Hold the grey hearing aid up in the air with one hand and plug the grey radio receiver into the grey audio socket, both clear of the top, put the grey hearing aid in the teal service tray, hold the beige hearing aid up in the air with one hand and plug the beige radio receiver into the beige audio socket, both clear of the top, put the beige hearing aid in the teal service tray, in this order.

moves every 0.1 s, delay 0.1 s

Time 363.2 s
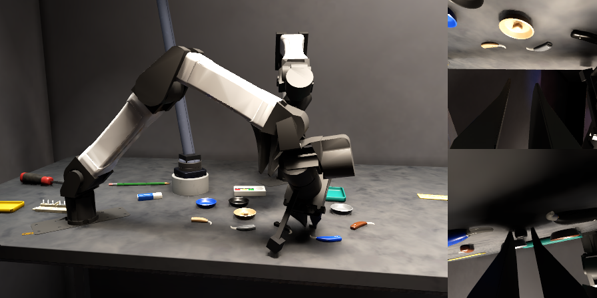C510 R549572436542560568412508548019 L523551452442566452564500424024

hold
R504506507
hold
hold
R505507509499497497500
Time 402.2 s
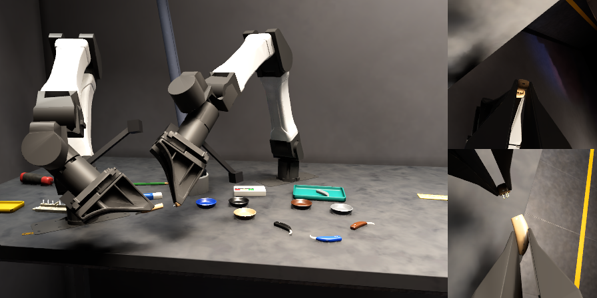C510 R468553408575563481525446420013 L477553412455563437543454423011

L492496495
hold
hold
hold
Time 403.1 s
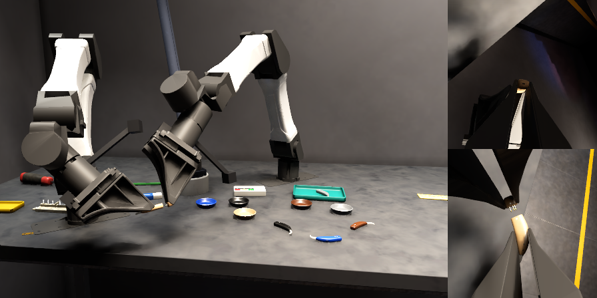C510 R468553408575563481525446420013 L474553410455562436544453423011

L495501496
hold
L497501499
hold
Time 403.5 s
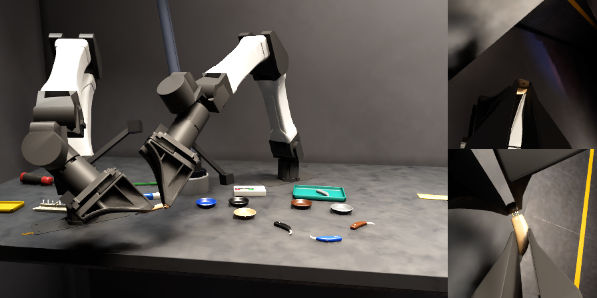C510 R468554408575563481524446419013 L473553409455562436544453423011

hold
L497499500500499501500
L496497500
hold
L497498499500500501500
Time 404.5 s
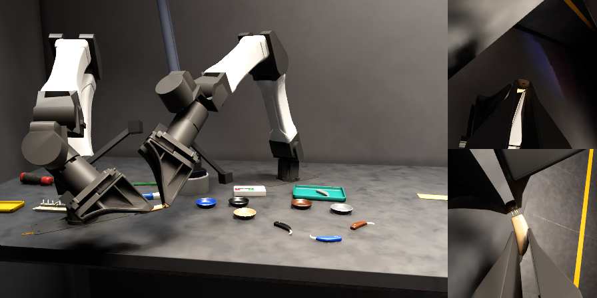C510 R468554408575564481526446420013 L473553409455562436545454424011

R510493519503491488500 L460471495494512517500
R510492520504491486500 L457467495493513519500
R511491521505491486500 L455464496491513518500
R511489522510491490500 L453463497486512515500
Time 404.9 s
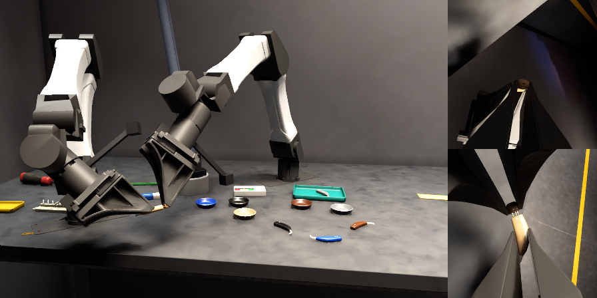C510 R468554408577561482525444421013 L473553409452562438546457422011

R511487522514491493500 L452461497481512513500
R512486522514491494500 L450459497481512513500
R512485523 L449457496
R512486524506493489500 L448457496488512518500
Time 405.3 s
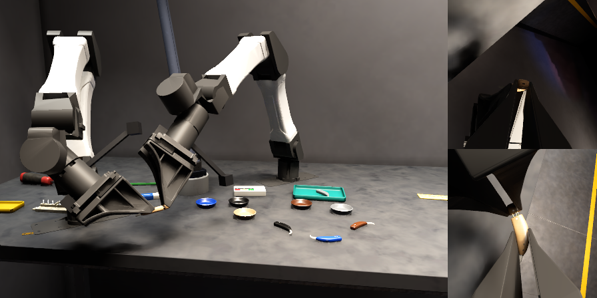C510 R468555409575565487528451417013 L472553410454561435543451424011

R511486524503493487500 L447456495490512520500
R512487524502492487500 L447455494491513520500
R512488521504491488500 L448457494490515519500
R511489518505492489500 L452461493489513518500
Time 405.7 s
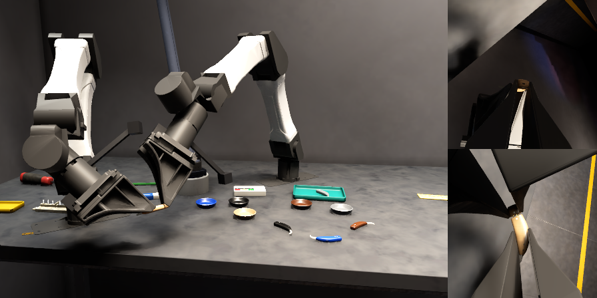C510 R468555410576563484527448419013 L472553410455562436544454423011

R509490515505494491500 L458466493489511517500
R506491509502496493500 L470476494492508513500
R503494503500498496500 L482486495495505509500
R501495498498500498500 L493494497498502505500
R499497494497501500500 L502500498500500502500
R498497494 L503501498501500502500
R499498495 L501501499
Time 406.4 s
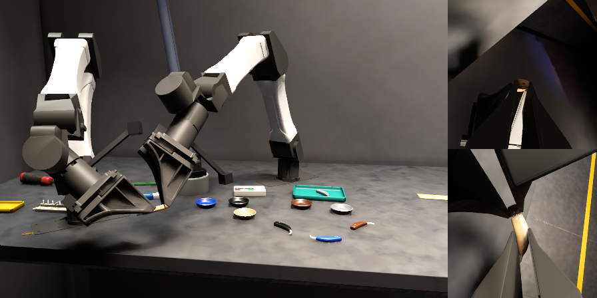C510 R468554408576562483525447419013 L473553409455563436544454423011

hold
hold
R502496500498499499500 L492494498498502504500
R504494506500497497500 L483487497495504507500
R506492510501496495500 L475480495493506510500
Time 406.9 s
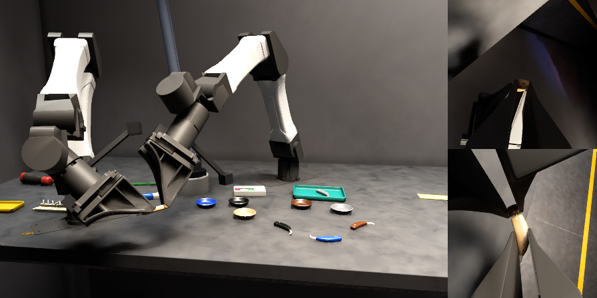C510 R468554408576562483525447419013 L473553410454563437544455422011

R508491514503494493500 L467474493492508513500
R509490519504493490500 L458466494491510516500
R510488523505491487500 L449459494489512519500
R512487524506491486500 L446455494488514521500
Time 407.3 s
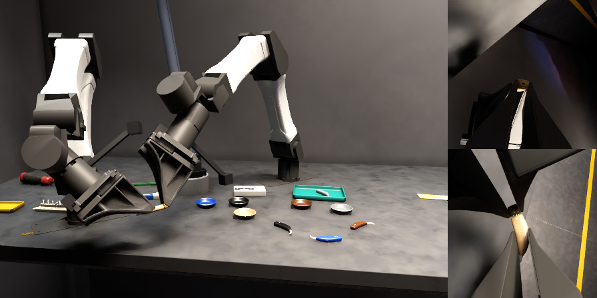C510 R468554409576562484526447419013 L472553410453562437544455422011

R513485524506490485500 L444452495486514522500
R514484525509489486500 L442450496484515521500
R514483525511489488500 L440449496481515521500
R514482526511490488500 L439447496
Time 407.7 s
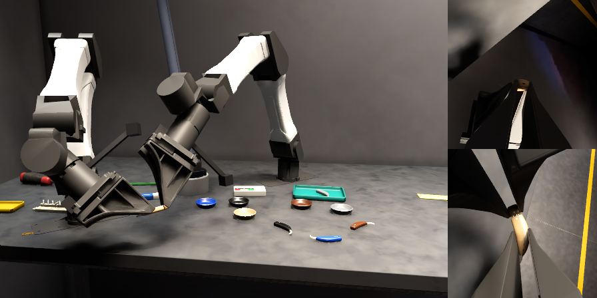C510 R468555410577562486526448419013 L472553410452561437544455422011

R514481526509491488500 L438446496
R514482527507491487500 L438446496485514521500
R514483527506492487500 L438445495486513522500
R513483527506491486500 L437445494486515522500
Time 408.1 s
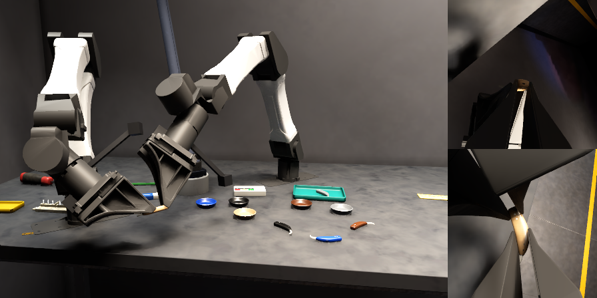C510 R468555410576563486527449418013 L472553410454561436544453424011

R512485526506489487500 L437447494486518522500
R511487523507490488500 L441450494486517521500
R510487520507492488500 L448455493486514520500
R507489511504495491500 L464467492490509516500
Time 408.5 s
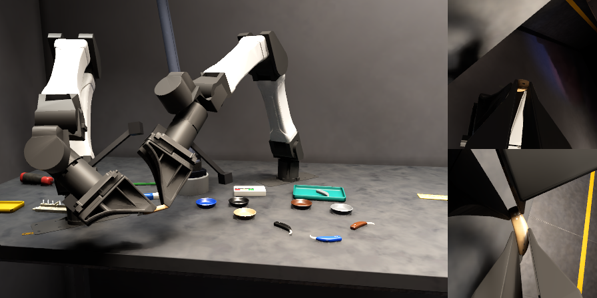C510 R468555410576563485527448419013 L472553410454563437543454422011

R503491503500498494500 L480480492494505510500
R500493497498500497500 L491489493496503507500
R497495494497501499500 L500495494498501504500
R498495495497500500500 L501497494499500503500
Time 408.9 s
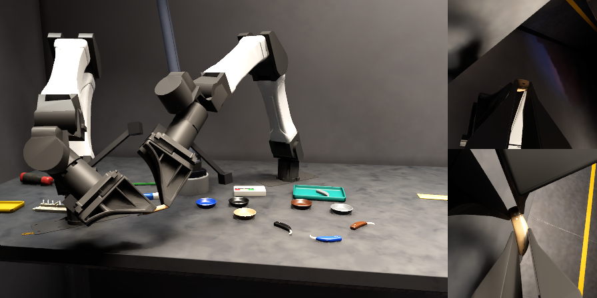C510 R468555409576562483525447419013 L473553410454563437544455423011

hold
hold
L500498498
hold
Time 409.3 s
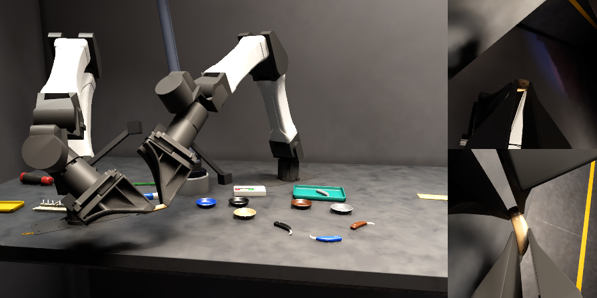C510 R468554408576563483526447419013 L473553409454562437544455423011

hold
L500499498500500501510
L500498498499500502508
hold
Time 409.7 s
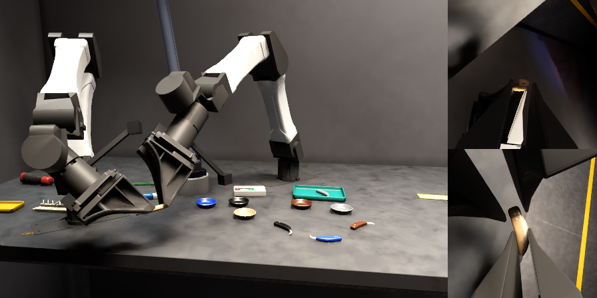C510 R468554408576563483525447419013 L473553409454562437544455423021

L501499499500500501500
L502499501
R499498498 L510496506
R500499499499499500500 L520492513500499501500
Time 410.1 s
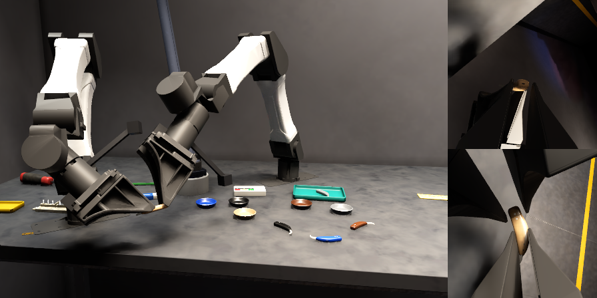C510 R468554408576563482526446419013 L473553409453562437545455423019

R508499504500495501500 L535488518501496501500
R517499510502491502500 L547485518501492502500
R527501519504486504500 L556488514502488503500
R535503528505483505500 L562493512503485504500
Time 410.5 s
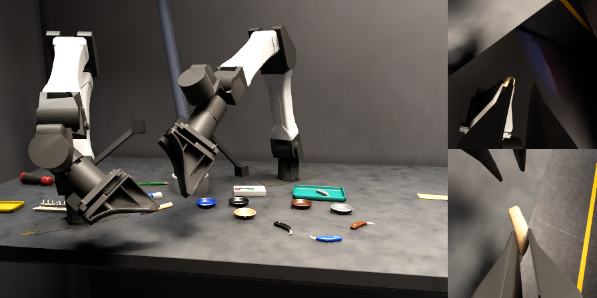C510 R471554410576564488531448421013 L485549414456562435550456425019

R541502536505481506500 L564497508504483504500
R545501542505480507500 L564498507505481504500
R547499545505481508500 L563497507504481504500
R546498546504481508500 L563496508504481504500
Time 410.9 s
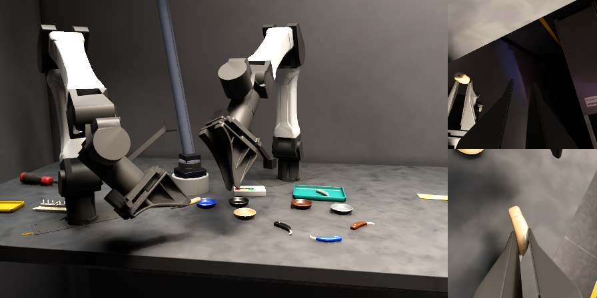C510 R486555422572569509552456427013 L507548416468563429566462436019

R546498546503482508500 L564495509503481504500
R546500546502483508500 L565495510503481504500
R546503547502484508500 L564495511503481504500
R546507548502484508500 L563496511503482504500
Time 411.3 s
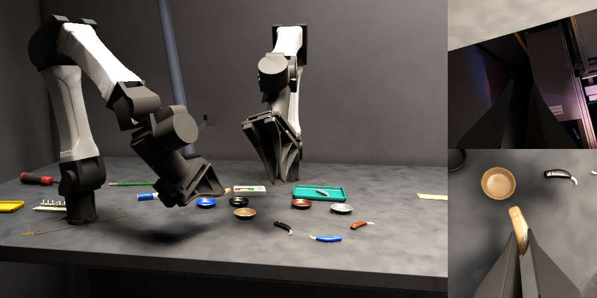C510 R502555438562575525569464437013 L529546419481564426581467451019

R545510548501484509500 L561497510502482504500
R545511548500485509500 L559498511502482504500
R544511548500485509500 L560497512502481504500
R542511548500485509500 L561496513502481504500
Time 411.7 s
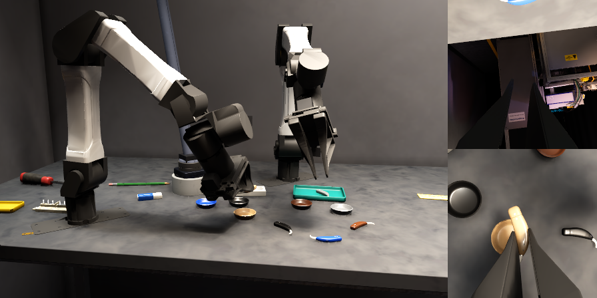C510 R519557453550579536582471450013 L550545422494565424591472469019

R541511548501486509500 L561496512502481505500
R542510548500486509500 L559497511502481505500
R544509548500487508500 L555496511500482504500
R546508548500487507500 L551498510499483502500
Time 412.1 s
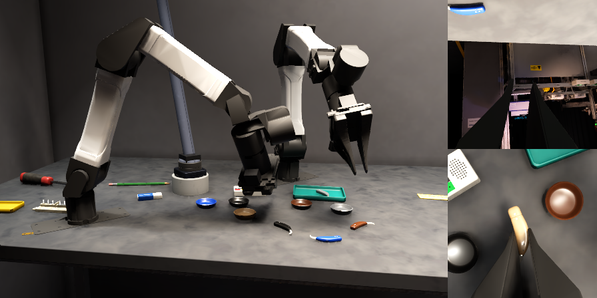C510 R534560470536583544591479465013 L571544426508567426597477490019

R545507548499488505500 L548501509499484501500
R544507547499489504500 L546503509499484500500
R539509543499490503500 L548505514499482499500
R532512536499491502500 L550505520499480499500
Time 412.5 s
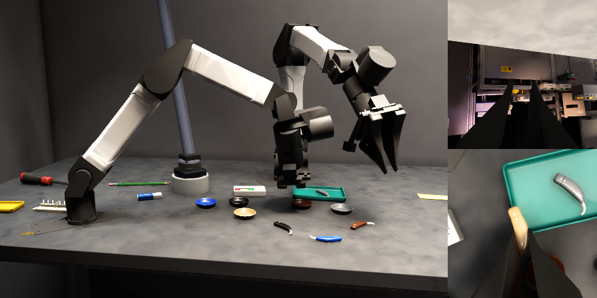C510 R550561485526584548596483478013 L587545430522567429597478509019

R520517525499493502500 L547505525499481500500
R510520514 L539505527500484502500
R502520506 L529503524500488502500
R500518502 L521500520499490501500
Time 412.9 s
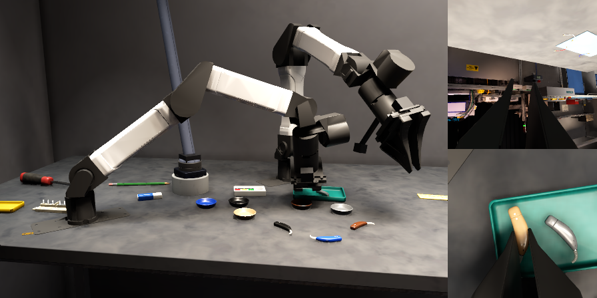C510 R557566493521585549598485485013 L602546438536566434593479529019

R501512501 L513499514499493501500
R500511500 L508499509
hold
L502499504
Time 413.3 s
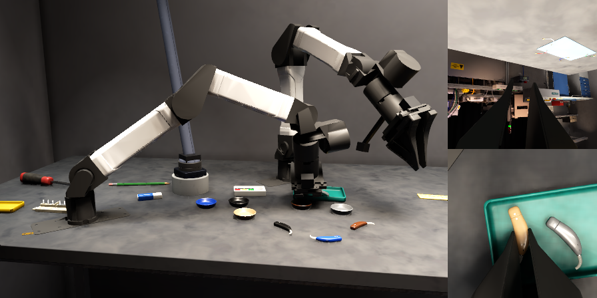C510 R558569493522585549598484485013 L607546442540566436591480536019

L500499503500499500500
hold
L500501502
R498506500500499500515
hold
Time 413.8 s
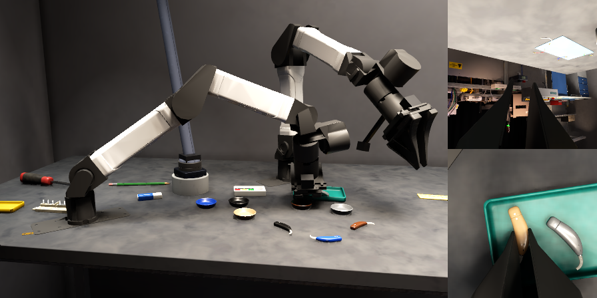C510 R557569494521585549598484485013 L607546442540566437591480537019

hold
R498505500499500501500
R499503499
R499493498
R498481498
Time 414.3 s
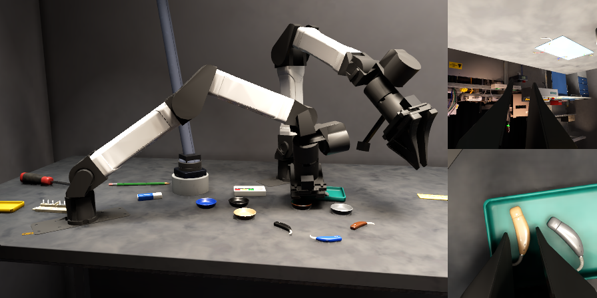C510 R557570493522584549598484485028 L607546442540566437591480537019

R498469489
R496460480
R494457468
R492460460500501498500
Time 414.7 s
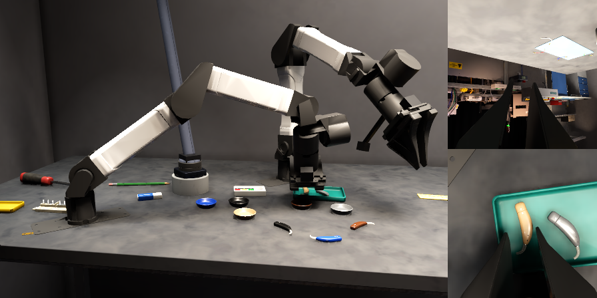C510 R556563491520585549598485486028 L607546442540566437591480537019

R490466460500501498500
R490471464
R490476471
R491482478
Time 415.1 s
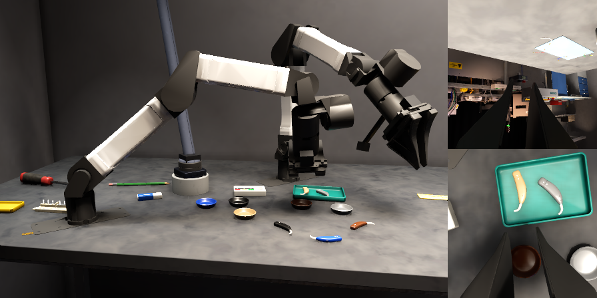C510 R553552477521585548598484484028 L607546442540566437591480537019

R494488486500500499500
hold
R499494497
hold
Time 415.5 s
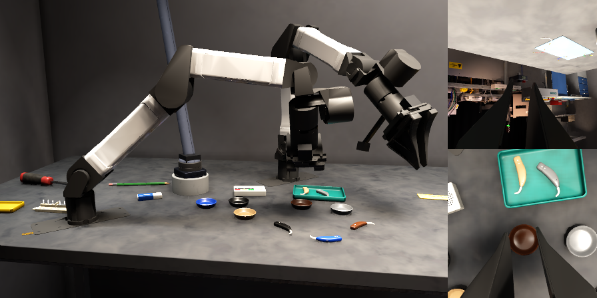C510 R551548472522585548597484484028 L607546442540566437591480537019

hold
hold
hold
hold
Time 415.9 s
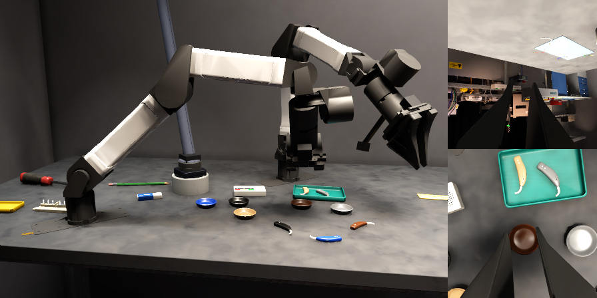C510 R551548472522585548597484484028 L607546442540566437591480537019

hold
hold
hold
hold
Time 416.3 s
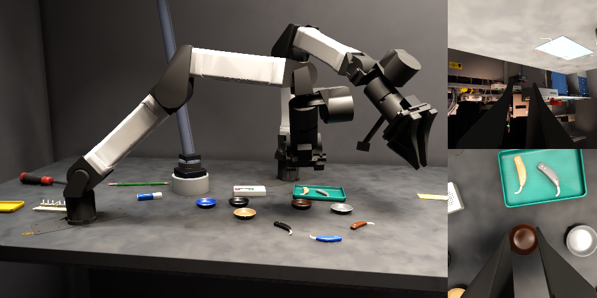C510 R551548472522585548597484484028 L607546442540566437591480537019

done
